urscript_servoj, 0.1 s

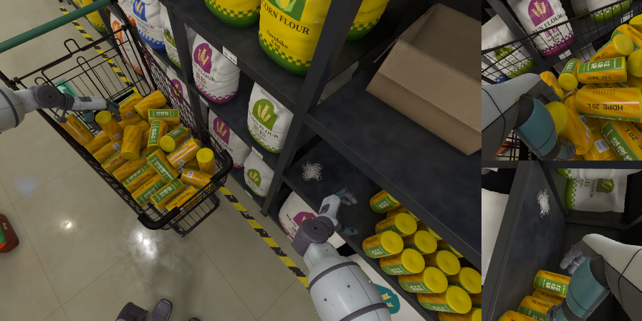R joints 62 60 -80 99 -11 -64 35, 721 -482 830, 31 -81 -50, 93 37 -1, 81, tips 21 7 153, 29 109 154, 6 108 154. L joints 64 69 -76 75 108 -29 -35, 679 566 775, -2 -5 -100, -93 38 0, 64, tips 21 -15 153, 30 -99 155, 5 -100 154. Torso joints 527. Base. Camera 349 -226 1675, 42 19 -89, 44 -90 2
servoj([1.0850, 1.0420, -1.4015, 1.7321, -0.1874, -1.1182, 0.6029]) # right
rq_move(82) # right
set_thumb([0.021, 0.007, 0.153]) # right
set_index([0.029, 0.109, 0.154]) # right
set_middle([0.006, 0.108, 0.154]) # right
servoj([1.1113, 1.2017, -1.3199, 1.3039, 1.8864, -0.5043, -0.6036]) # left
rq_move(118) # left
set_thumb([0.021, -0.015, 0.153]) # left
set_index([0.030, -0.099, 0.155]) # left
set_middle([0.005, -0.100, 0.154]) # left
set_torso([0.527])
set_base([0.000, 0.000, 0.0000])

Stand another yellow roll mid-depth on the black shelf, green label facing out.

servoj([1.0943, 1.0425, -1.3966, 1.7717, -0.1577, -1.1252, 0.5664]) # right
set_middle([0.006, 0.109, 0.155]) # right
servoj([1.1348, 1.2327, -1.3156, 1.3464, 1.8560, -0.5270, -0.5585]) # left
rq_move(157) # left
set_thumb([0.023, -0.038, 0.150]) # left
set_index([0.029, -0.081, 0.153]) # left
set_middle([0.005, -0.090, 0.153]) # left
set_base([0.000, 0.000, 0.0001])
